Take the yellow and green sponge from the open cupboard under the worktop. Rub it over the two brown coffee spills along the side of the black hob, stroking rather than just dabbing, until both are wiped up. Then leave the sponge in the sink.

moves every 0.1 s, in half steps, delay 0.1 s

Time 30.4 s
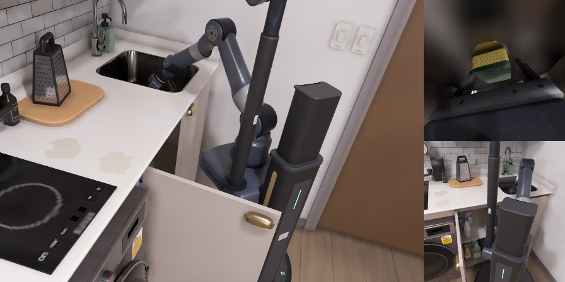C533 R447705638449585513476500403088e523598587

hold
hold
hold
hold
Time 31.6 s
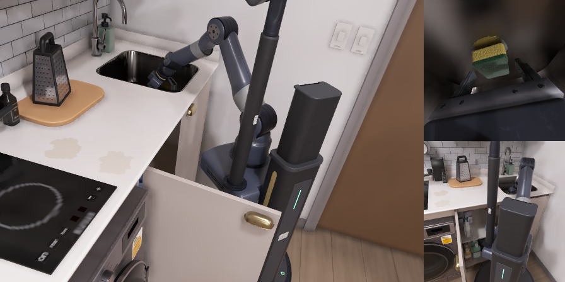C533 R448697638449585513476500403093e526594584

R511398496
R516398491498500501504
R519398485
R524400478500500500504
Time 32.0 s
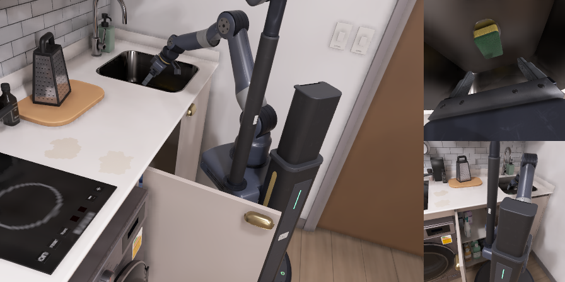C533 R451675636449585512476500403102e534585576

R529404470
R534408466500500500503
R536414462
R536422462
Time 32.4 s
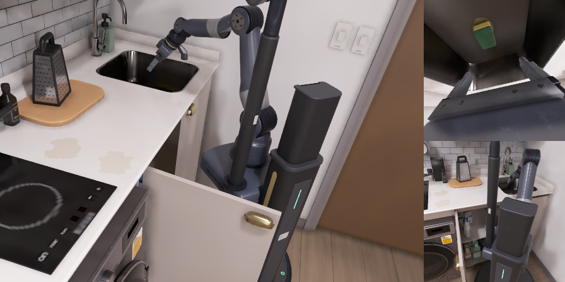C533 R459652628449585513476500403109e545578565

R528442468
R519462480
R510484492
R504494498
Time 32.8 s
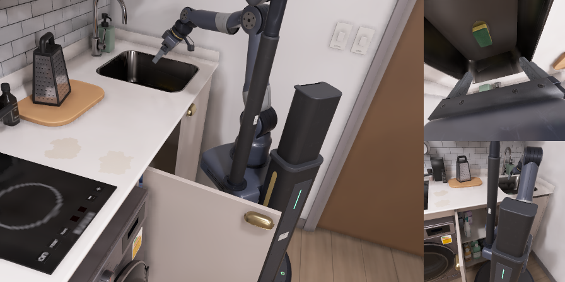C533 R462646624449585513476500403109e551575559

hold
hold
hold
hold
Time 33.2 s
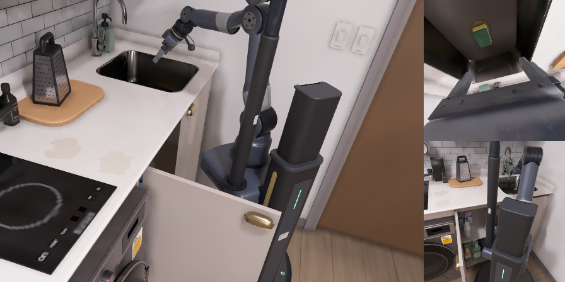C533 R462646624449585512476500403109e551575559

hold
hold
hold
hold
